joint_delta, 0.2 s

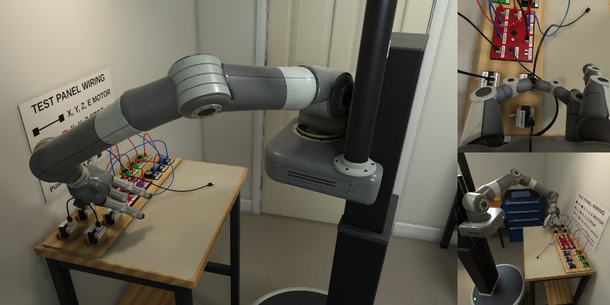R joints -71 73 -50 74 -139 -80 39, 570 293 91, 9 -59 -80, -97 -23 6, 5, tips 0 -16 159, 30 101 174, 0 12 161, -30 94 177. Torso joints 844. Base. Camera -155 898 694, 43 -78 -45, -88 -48 -1

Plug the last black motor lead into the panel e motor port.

R498507498509496522488495t500507495i500499500m500490495r500500500 B500500500
